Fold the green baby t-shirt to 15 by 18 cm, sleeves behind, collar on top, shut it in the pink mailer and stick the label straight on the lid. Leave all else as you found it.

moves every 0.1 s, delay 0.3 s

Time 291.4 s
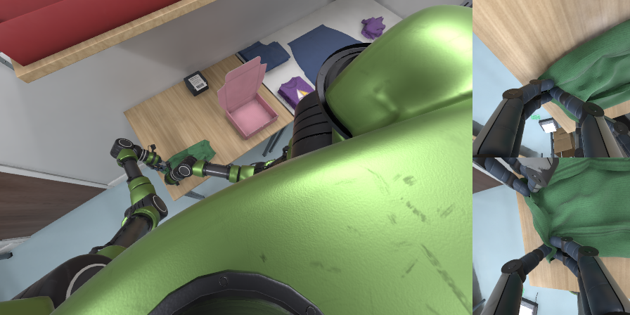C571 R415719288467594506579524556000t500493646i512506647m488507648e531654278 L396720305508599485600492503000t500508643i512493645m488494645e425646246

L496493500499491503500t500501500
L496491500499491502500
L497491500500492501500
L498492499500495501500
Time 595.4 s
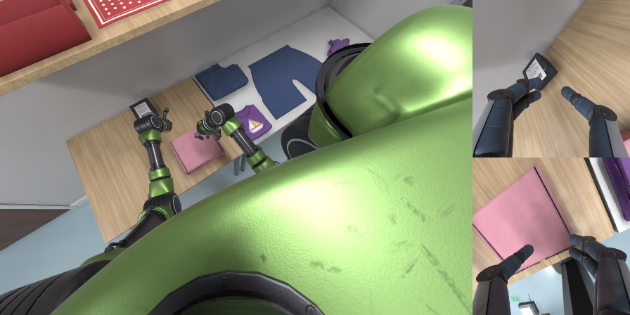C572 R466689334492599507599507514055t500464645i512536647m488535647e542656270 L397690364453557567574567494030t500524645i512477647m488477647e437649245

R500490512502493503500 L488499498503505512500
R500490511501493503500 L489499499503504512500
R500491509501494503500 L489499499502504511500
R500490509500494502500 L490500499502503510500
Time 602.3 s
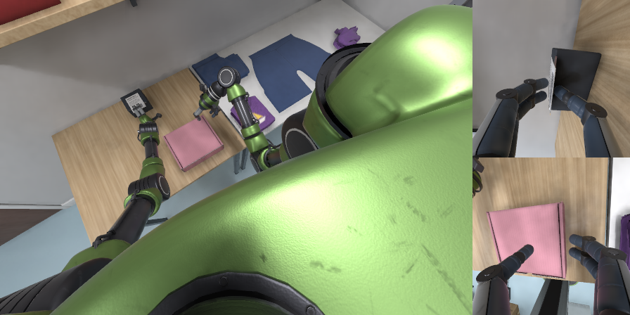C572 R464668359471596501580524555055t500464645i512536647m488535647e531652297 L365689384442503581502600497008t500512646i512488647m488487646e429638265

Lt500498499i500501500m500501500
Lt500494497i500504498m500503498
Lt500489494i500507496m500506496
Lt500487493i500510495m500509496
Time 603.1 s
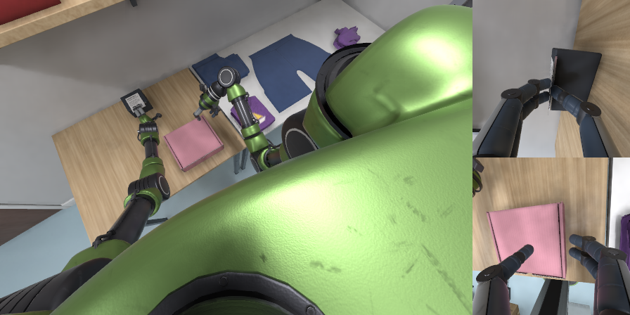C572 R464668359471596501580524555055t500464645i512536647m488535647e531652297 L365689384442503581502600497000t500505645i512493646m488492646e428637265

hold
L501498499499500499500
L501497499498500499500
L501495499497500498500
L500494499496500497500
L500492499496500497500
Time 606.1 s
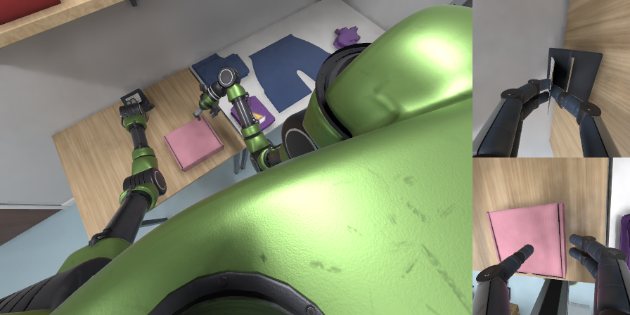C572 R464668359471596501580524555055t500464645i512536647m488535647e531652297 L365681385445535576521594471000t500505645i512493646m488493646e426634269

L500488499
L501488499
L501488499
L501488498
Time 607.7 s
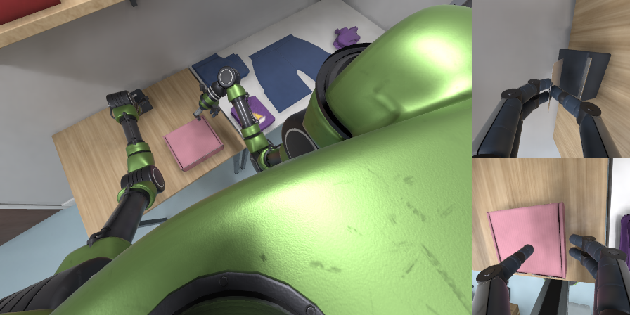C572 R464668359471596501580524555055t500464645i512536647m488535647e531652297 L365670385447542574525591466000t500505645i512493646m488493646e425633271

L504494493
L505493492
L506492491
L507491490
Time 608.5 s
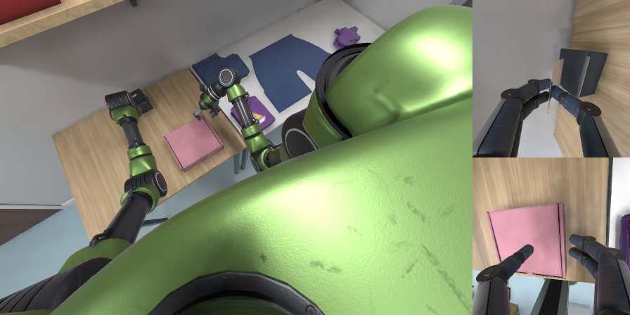C572 R464668359471596501580524555055t500464645i512536647m488535647e531652297 L367666382447542574525591466000t500505645i512493646m488493646e427636267

L518496485
L521498484
L525498481
L529499478
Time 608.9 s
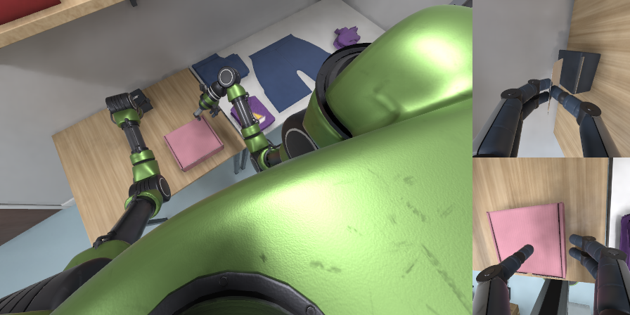C572 R464668359471596501580524555055t500464645i512536647m488535647e531652297 L371664377448542574524591466000t500505645i512493646m488493646e429639263

L532499475500501500500
L535499473
L538499472
L540499471
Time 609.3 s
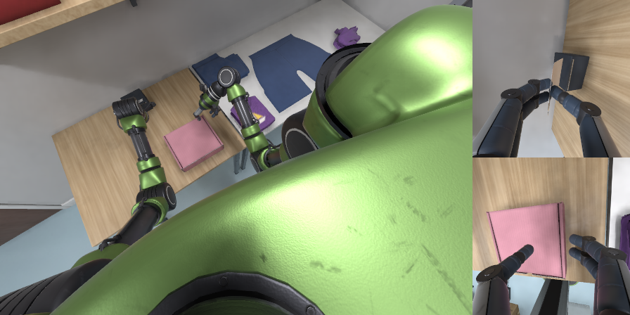C572 R464668359471596501580524555055t500464645i512536647m488535647e531652297 L380663371448542574524591466000t500505645i512493646m488493646e434643257

L540499470
L540499470
L539499471
L537499473500501500500
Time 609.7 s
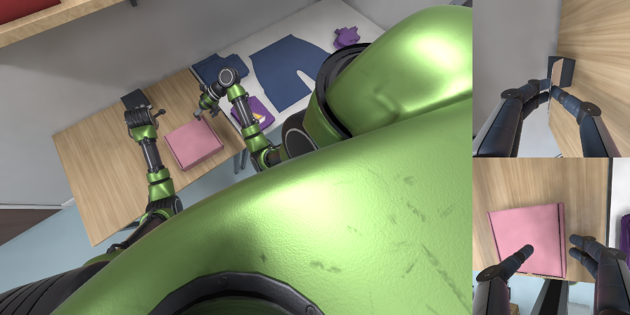C572 R460666357471596500580524555055t500464645i512536647m488535647e527649295 L387661360448542574524591466000t500505645i512493646m488493646e437646244

L534500475
L532500477
L530501479t500490496
L529502481
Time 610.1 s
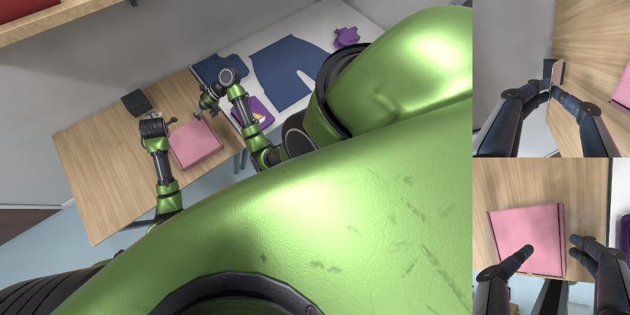C572 R460666357471596500580524555055t500464645i512536647m488535647e527649295 L403661349448542574524591466000t500505645i512493646m488493646e442649233

L529503483
L529504485
L528505486
L526506487
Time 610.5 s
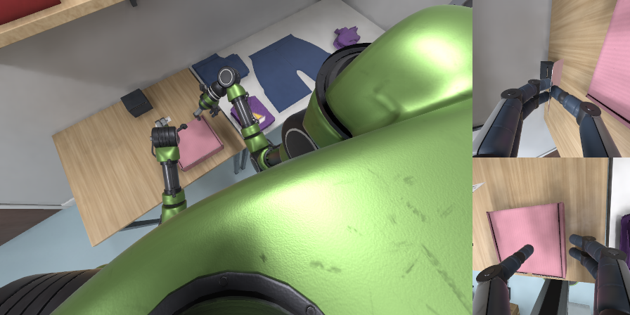C572 R460666357471596500580524555055t500464645i512536647m488535647e527649295 L414661341448542575524591465000t500505645i512493646m488493646e445651225

L525507488
L524506489
L523506491500501500500
L521506492
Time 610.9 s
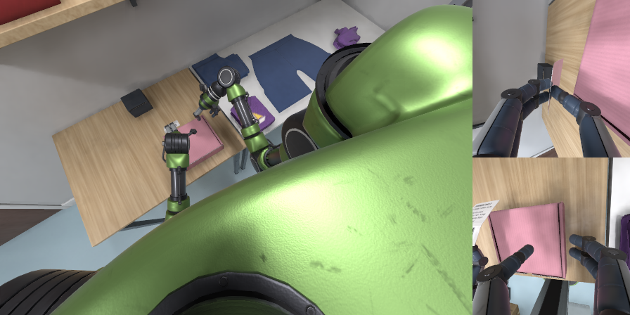C572 R460666357471596500580524555055t500464645i512536647m488535647e527649295 L424663337448542575524591465000t500505645i512493646m488493646e446651219

L519506493
L518506493
L516506494
L515505495
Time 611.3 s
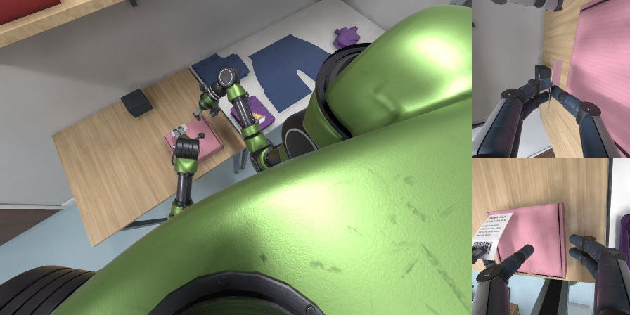C572 R460666357471596500580524555055t500464645i512536647m488535647e527649295 L432665334449542575524591465000t500505645i512493646m488493646e446651216

L512505496
L511504496
L509503497
L507502497
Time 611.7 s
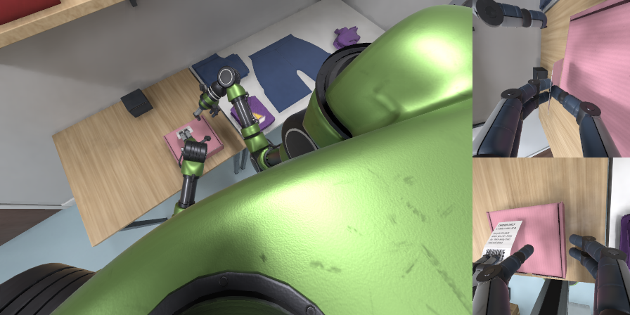C572 R460666357471596500580524555055t500464645i512536647m488535647e527649295 L438668332449542575524591465000t500505645i512493646m488493646e446651215

hold
hold
hold
R499500499t500504500i500496500m500496500 L500500499
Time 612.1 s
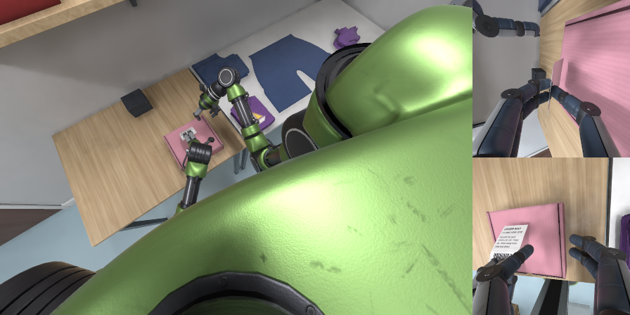C572 R460666357471596500580524555055t500464645i512536647m488535647e527649295 L441669331449542575524591465000t500505645i512493646m488493646e446651214

R498500499t500512500i500488500m500488500 L500501499
R497499498500500499500t500512500i500488500m500488500
R495499498t500504500i500496500m500497500 L501502499
R494499498500500498500t500507498i500494498m500494498 L501502499
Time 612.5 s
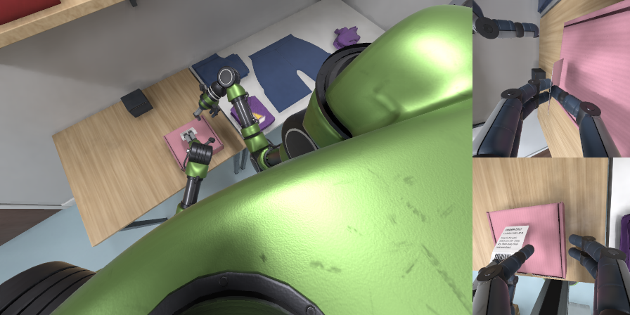C572 R460666357471596500580524555051t500466646i512534647m488533647e527649295 L442669331449542575524591465000t500505645i512493646m488493646e446651214

R493500499500500498500t500503500i500496500m500496500 L501503499
R493500498500500498500t500507498i500494499m500494499 L500503499
R492500498500499498500t500515495i500489497m500488497 L500504499
R490499497500499497500t500502500i500499500m500498500 L501504498
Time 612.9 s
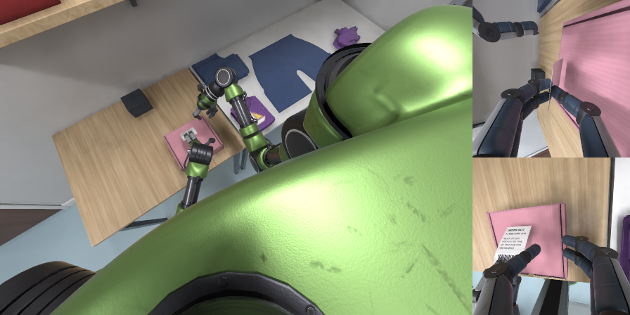C572 R458666357472596500580523555030t500476645i512524646m488524646e526649296 L442670331449542575524591465000t500505645i512493646m488493646e446651214

R490499497500499497500t500495502m500503501 L501504498
R489500496500500497500 L501504498
R489501496500500497500i500502501 L501504498
R488501495500500497500 L502505498
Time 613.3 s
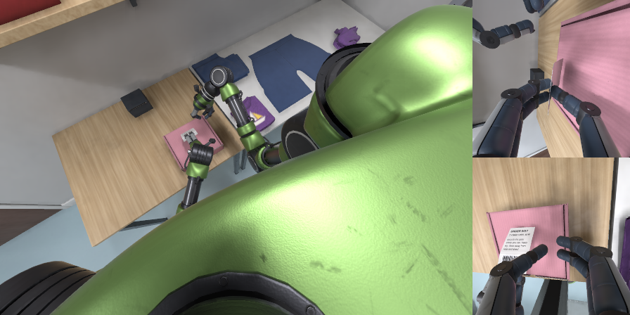C572 R456666357475597500580521556013t500486642i512516644m488515645e524648298 L442672331449542575524591465000t500505645i512493646m488493646e446651214

R487501495500499496500 L502505498
R487501494500500496500 L502505497
R487501494500500496500 L502505497
R487502493500500496500 L502505496499500499500
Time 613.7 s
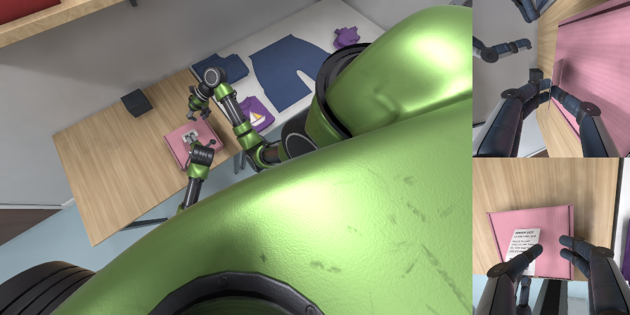C572 R451667355479598500581517556025t500478645i512521646m488521646e522648299 L443674330449542575524591465000t500505645i512493646m488493646e446651213

R487502493500500496500 L502505496
R487504492500500496500 L502505496499500499500
R487506492500500496500 L503506496
R487508492500500496500 L503506496499500499500
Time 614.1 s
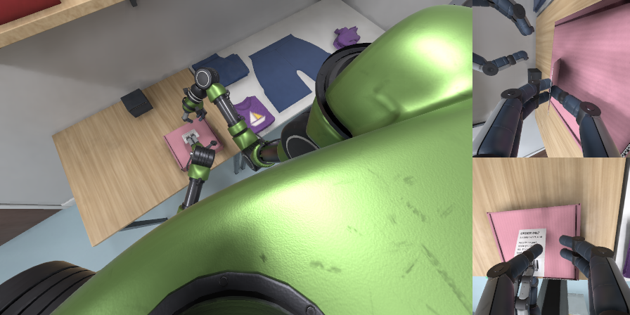C572 R446667353485599499582513556025t500478645i512521646m488521646e519647300 L443676330449543575524590465000t500505645i512493646m488493646e445651212

R487508491500500496500 L502505496
R488509491500500496500 L501505497499500499500
R488509490500500496500 L501505497
R488510491500500497500 L501505498499500499500
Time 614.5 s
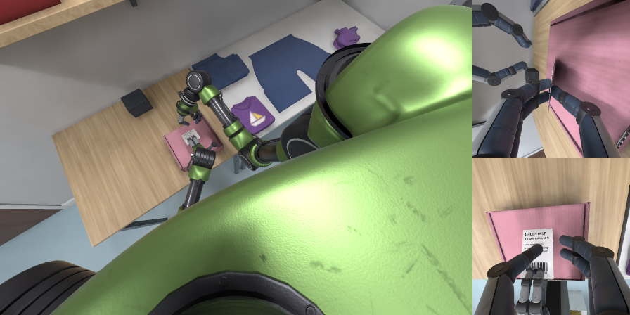C572 R442669351489599499582509556025t500478645i512521646m488521646e516646300 L444678329449544574525590464000t500505645i512493646m488493646e445651212

R489510491500500497500 L502504498
R490509492501500497500 L501503498
R491508492501500497500 L501503498499500500500
R492507493 L501503498
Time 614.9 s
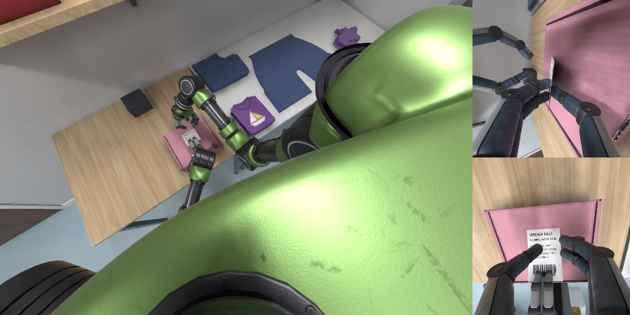C572 R437673348494600499583505556025t500478645i512521646m488521646e514645300 L445680328450546574526589463000t500505645i512493646m488493646e445651211

R493507493500500498500 L501503499
R495505495500500498500 L501502499
R496504496
R498502497
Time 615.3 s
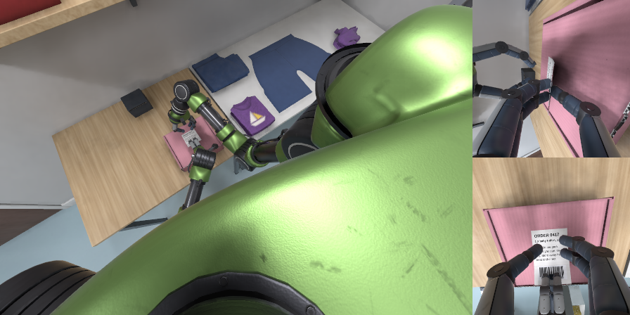C572 R434677345498600500583502556025t500478645i512521646m488521646e512645300 L445681327450546573526589462000t500505645i512493646m488493646e445651211

L500500499
hold
hold
hold
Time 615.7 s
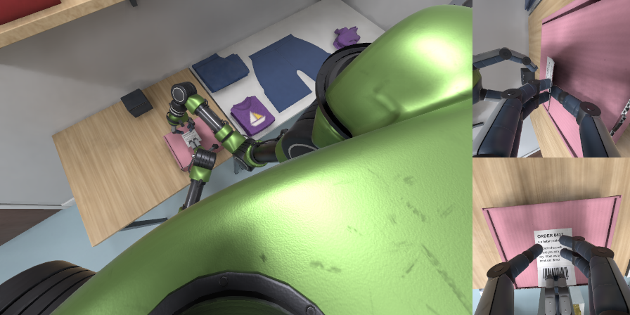C572 R433678344500600500583500556025t500478645i512521646m488521646e511645299 L445682327450546573526589462000t500505645i512493646m488493646e445651211

hold
hold
R501499500
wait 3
R500502499
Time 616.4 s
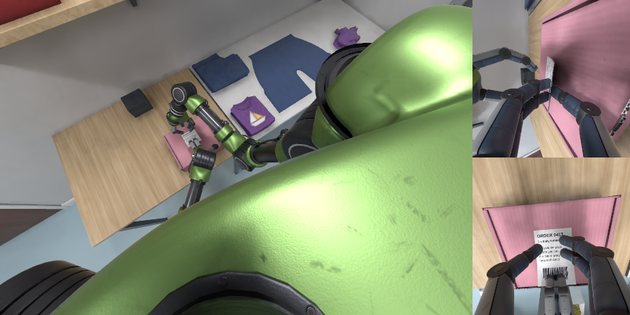C572 R433678344500600500583500556025t500478645i512521646m488521646e511645299 L445682327450546573526589462000t500505645i512493646m488493646e445651211

R501505499
R501508498 L501500499
R501509498
R501510499
R501511499501500499500 L500500499
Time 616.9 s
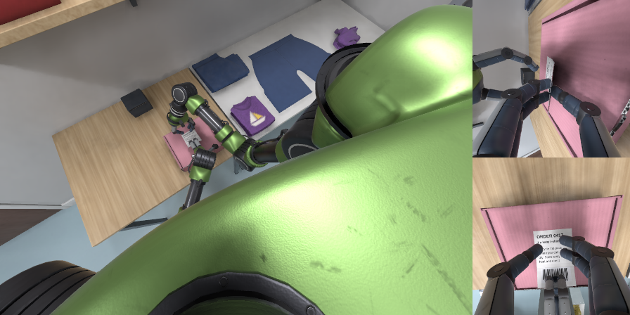C572 R433679344500600500583500556025t500478645i512521646m488521646e511645299 L445682327450546573526589462000t500505645i512493646m488493646e445651211

R502511499
R501510498
R501509499
R501507499 L500500499
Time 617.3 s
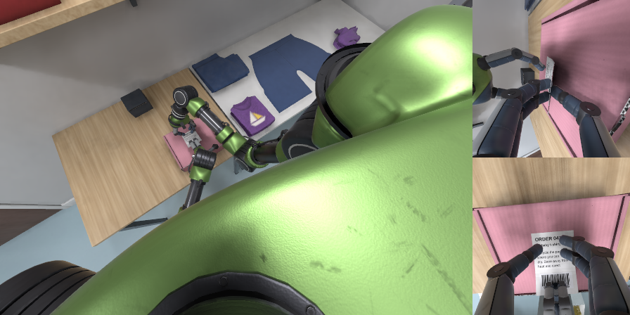C572 R433683344500600500583500556025t500478645i512521646m488521646e512645299 L445682327450546573526589462000t500505645i512493646m488493646e445651211

R501506499
R501504499
R500503499 L501500500
R501504499 L501500500
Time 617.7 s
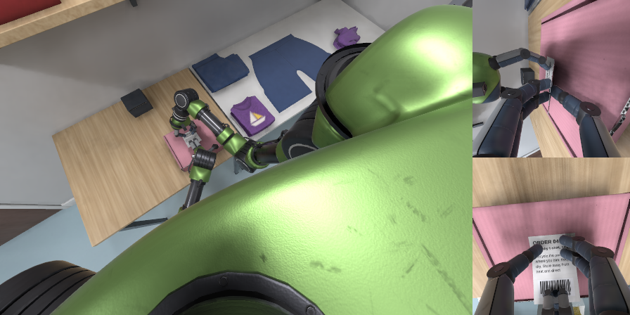C572 R434686344501600501583499556025t500478645i512521646m488521646e512646298 L445682327450546573526589462000t500505645i512493646m488493646e445651211

Rt500499501
R501504499
hold
R501505499 L500500500
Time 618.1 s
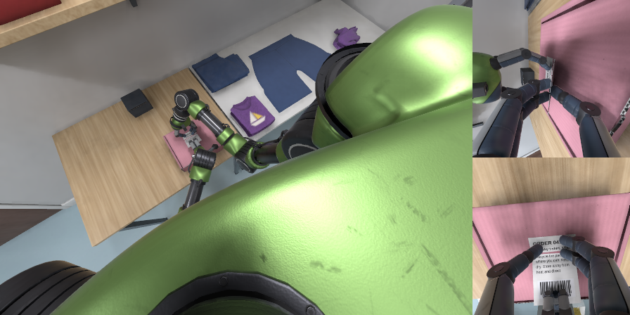C572 R433687344500600501583499556025t500479645i512521646m488521646e512646298 L445682328450546573526589462000t500505645i512493646m488493646e445651211

hold
Ri500500501
hold
Rt500498502
hold
Rt500497502
hold
hold
Rt500496501
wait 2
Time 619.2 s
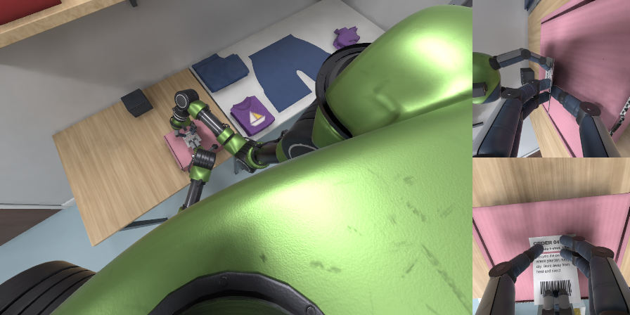C572 R433687344500600501583500556025t500479646i512521647m488521646e512646299 L444683328450546573526589462000t500505645i512493646m488493646e445651212

Rt500496501 Lt500495498i500505498m500505498
R501505499 Lt500499500i500501500m500501500
Rt500495501 Lt500502500i500499500m500498500
Lt500503500i500497500m500497500
Lt500504500i500496500m500496500
Lt500511500i500492500m500492500
Lt500512500i500494500m500495500
Lt500510499
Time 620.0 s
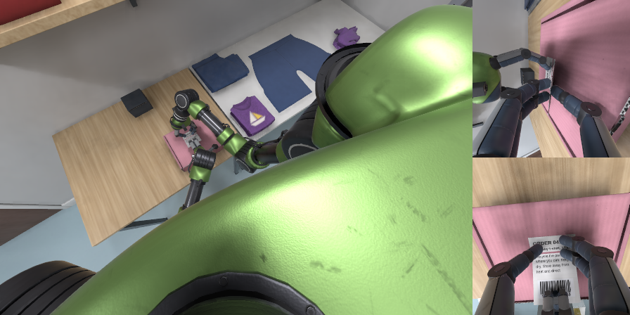C572 R433687344500600501583500556025t500478645i512520647m488521646e512646298 L444683328450546573526589462000t500507645i512491646m488491646e445651211

Lt500506499
Lt500503500m500499500
hold
R500504499i500502500 L501499499t500499500
